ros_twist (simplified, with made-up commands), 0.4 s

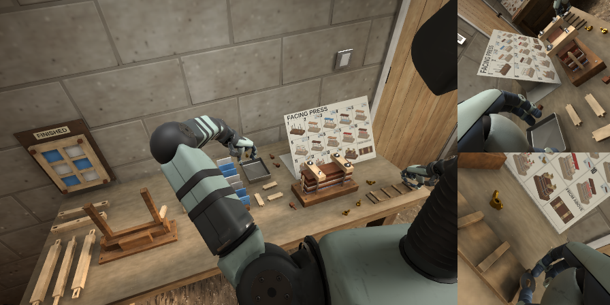R 546 -445 21, 1 1 -100, 97 24 1, 10, tips 15 23 90, 15 55 92, 5 37 55, -9 35 49. L 582 207 219, 0 0 -100, -54 84 0, 41, tips 13 -12 105, 20 -66 105, 5 -66 105, -8 -34 55. Base. Camera -93 236 779, 79 4 -61, -4 -99 -12

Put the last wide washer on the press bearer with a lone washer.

right_twist: {linear: {x: -0.053, y: 0.130, z: 0.075}, angular: {x: 0.00, y: 0.00, z: -0.02}}
right_gripper: {position: 0.000}
right_thumb: {thumb_x: 0.000, thumb_y: 0.000, thumb_z: 0.000}
right_index: {index_x: 0.000, index_y: 0.000, index_z: 0.000}
right_middle: {middle_x: 0.000, middle_y: 0.000, middle_z: 0.000}
right_ring: {ring_x: 0.000, ring_y: 0.002, ring_z: -0.002}
left_twist: {linear: {x: 0.000, y: 0.000, z: 0.000}, angular: {x: 0.00, y: 0.00, z: 0.00}}
left_gripper: {position: 0.041}
left_thumb: {thumb_x: 0.000, thumb_y: 0.000, thumb_z: 0.000}
left_index: {index_x: 0.000, index_y: 0.000, index_z: 0.000}
left_middle: {middle_x: 0.000, middle_y: 0.000, middle_z: 0.000}
left_ring: {ring_x: 0.000, ring_y: 0.000, ring_z: 0.000}
cmd_vel: {linear: {x: 0.000, y: 0.000}, angular: {z: 0.000}}
